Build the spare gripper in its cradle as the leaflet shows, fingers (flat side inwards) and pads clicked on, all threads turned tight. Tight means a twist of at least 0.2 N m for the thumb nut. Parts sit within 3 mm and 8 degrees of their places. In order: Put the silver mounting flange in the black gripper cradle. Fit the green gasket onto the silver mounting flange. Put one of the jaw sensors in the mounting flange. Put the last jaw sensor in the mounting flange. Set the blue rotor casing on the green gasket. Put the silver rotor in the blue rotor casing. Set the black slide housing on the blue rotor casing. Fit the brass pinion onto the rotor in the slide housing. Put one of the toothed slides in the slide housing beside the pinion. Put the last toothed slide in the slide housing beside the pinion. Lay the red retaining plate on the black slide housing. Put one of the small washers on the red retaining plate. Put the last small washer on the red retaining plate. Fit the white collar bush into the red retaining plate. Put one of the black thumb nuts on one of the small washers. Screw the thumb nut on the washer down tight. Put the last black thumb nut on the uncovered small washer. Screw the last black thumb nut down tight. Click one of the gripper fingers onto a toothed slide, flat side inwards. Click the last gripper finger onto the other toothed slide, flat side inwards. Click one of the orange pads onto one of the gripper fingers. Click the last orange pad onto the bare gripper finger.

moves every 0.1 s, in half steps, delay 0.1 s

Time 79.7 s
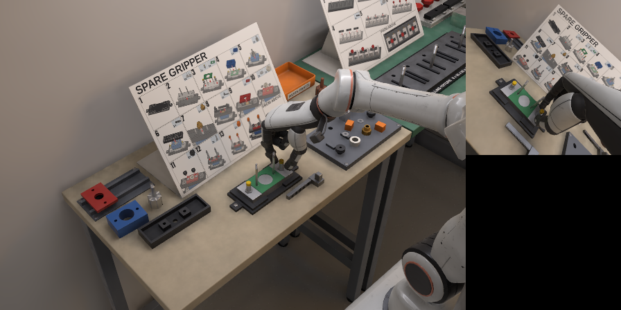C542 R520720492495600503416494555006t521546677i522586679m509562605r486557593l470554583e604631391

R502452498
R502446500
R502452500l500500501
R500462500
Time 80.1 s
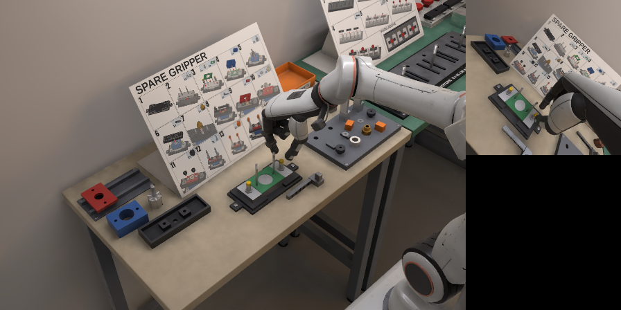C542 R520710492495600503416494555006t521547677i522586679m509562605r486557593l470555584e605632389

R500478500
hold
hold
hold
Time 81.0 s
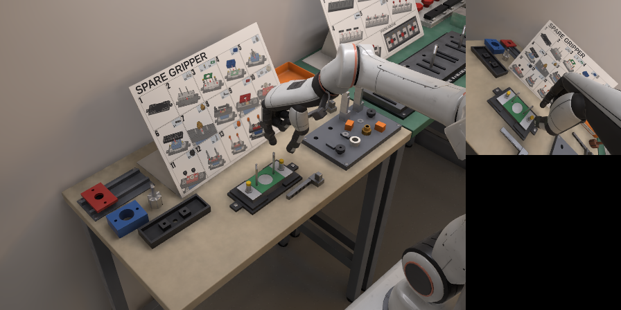C542 R520705492495600503416494554020t521538679i522598681m508562615r486557593l469555585e606632388

Rt501457497i508533498m498584553
Rt500471495i508524495m502571526
hold
Rm502511499
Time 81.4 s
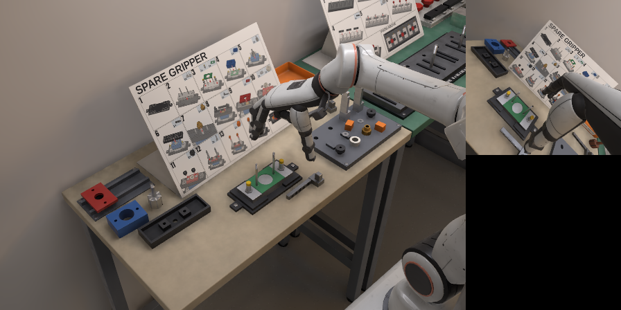C542 R520705492495600503416494554134t521488676i532643679m507644678r486557593l469555585e606632388

hold
hold
hold
R489500492t500508501i500497501m500497500
R477500483500502500500t500513501i500492501m500491500
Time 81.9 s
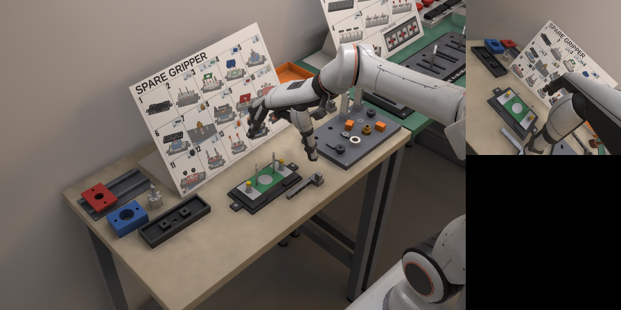C542 R520705492495600503416494554136t521485675i533649677m508649678r486557593l469555585e606632388

R463500472500506498500t500516501i500488501m500487500
R450502464500506500500t500513500i500489500m500487500
R436502455500508500500t500513500i500490499m501487500
R423504446500510500500t500514500i500489500m501488500
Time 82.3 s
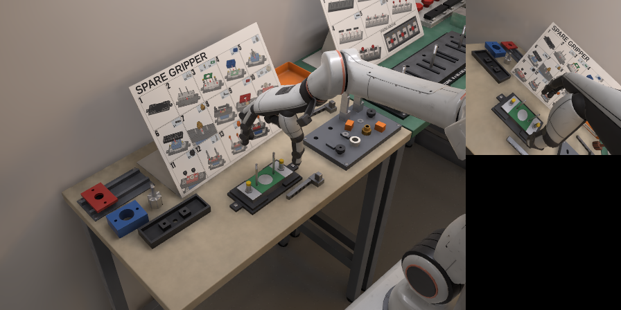C542 R512705486496600503418495557113t521502677i533636678m508636678r486557593l469555585e609632390

R417504445500510500500t500515500i500489500m500488500
R413504446498508502500t500507500i500487500m500488500
R410504450498508502500t500503500i500489500m500489500
R409504453500510502500t500502500i500495500m500495500
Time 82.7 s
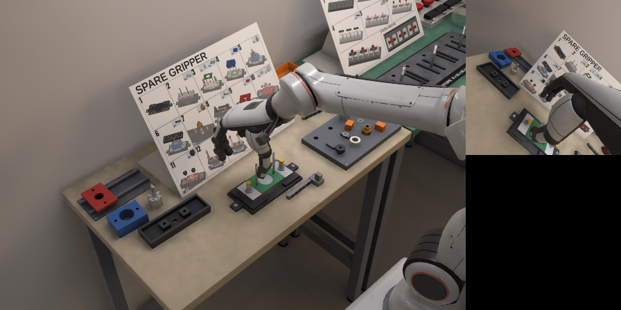C542 R494706475498600503423496563082t521518676i533622678m509621678r486557593l469555585e609631398

R409504457500510502500t500498500i501500500m500500501
R406504459498508502500t500503500i500498500m500499500r500500499l501501499
R407504465498508502500t500501500m500498500r500500501l501500500
R406502469498508502500t500502500i500499500m500498499r499500500
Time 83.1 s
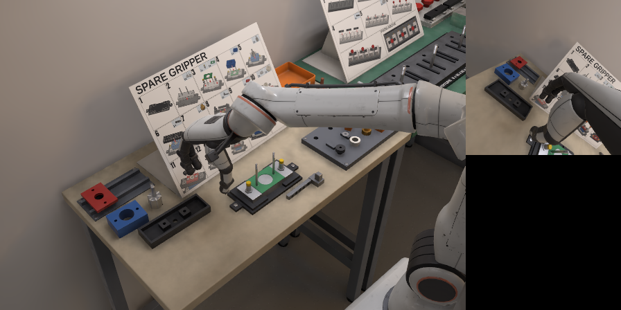C542 R474707465499600503428497569077t521517677i534617678m509616678r486557593l470555585e597629407

R403502473498508502500t500506500i500497500m500496500r500500498l500500498
R403502477500508502500t500501500i500499500m500499500r499500500l500501500
R402504479500508502500t500505500i500497500m500498500r500500499l500500499
R404502479500508502500t500497500i501500500m500501500r500500502l500500501
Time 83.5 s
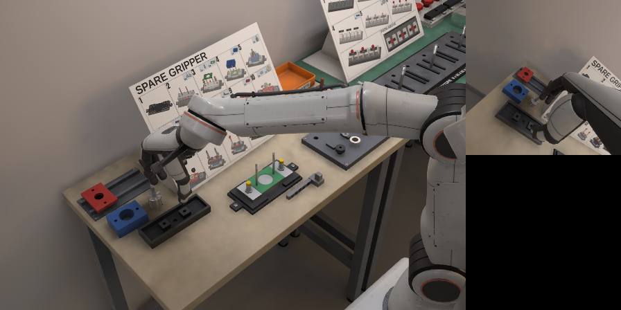C542 R452708459499600501433499574069t521522677i533613678m509612678r486557592l470556583e578630413

R406504479500506502500i501500500
R414506481500506502500t500497500i500501500r500500501
R431520486500506502500
R451534490
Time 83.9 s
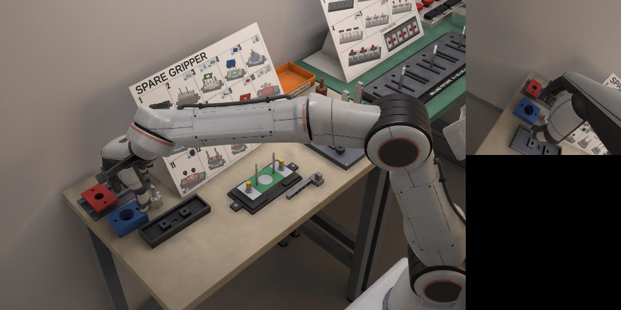C542 R431709454500600501437500578071t521520677i534613678m509613678r486557594l469556584e558636415

R474540495
R490536498
R500526500
R504518501
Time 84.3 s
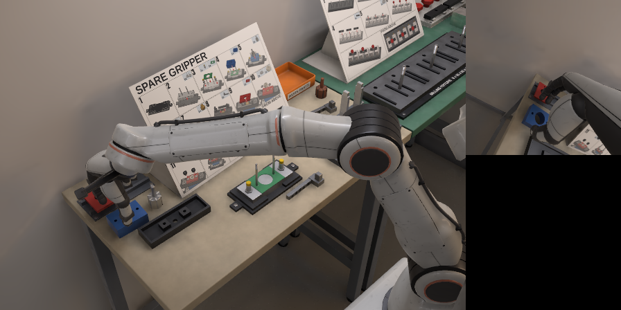C542 R424717453500600501438500579071t521520677i534613678m509613678r486557594l469556584e549641415

R504508501500502502500
hold
hold
hold
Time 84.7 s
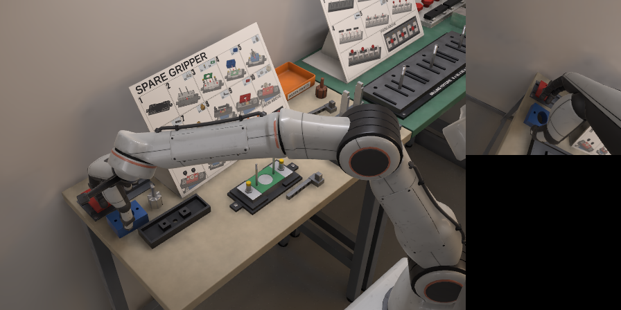C542 R424720453499600501439499579071t521520677i534613678m509613678r486557594l469556584e549641415

hold
hold
R504496499
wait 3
R504504501
R506508501
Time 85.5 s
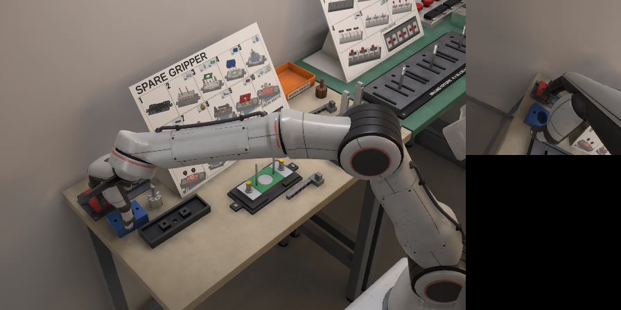C542 R424720453499600501439499579071t521520677i534613678m509613678r486557594l469556584e550640415

R506514501
R504516501
R504516501
R502514500500498500500
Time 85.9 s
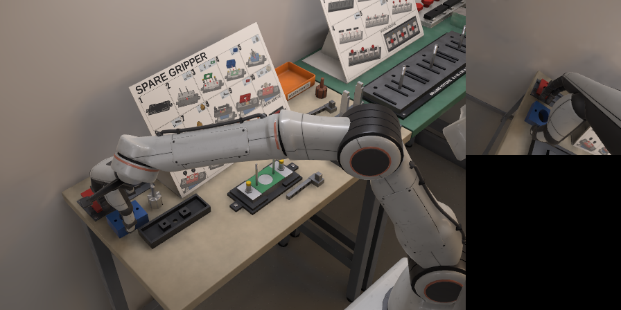C542 R424723453499600501439499579071t521520677i534613678m509613678r486557594l469556584e549641415

R502510500
R502508500
R504504501
R504502499
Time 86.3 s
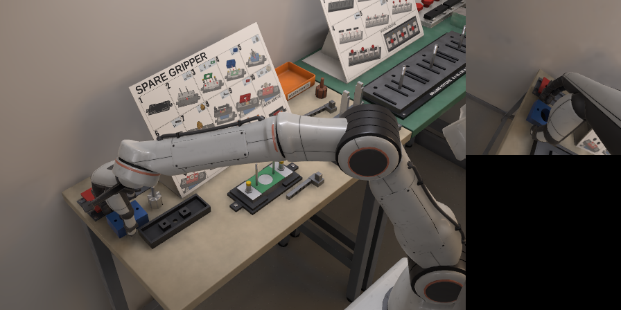C542 R424726453499600501438499578071t521520677i534613678m509613678r486557594l469556584e549641415

hold
R502500500
hold
R502498500
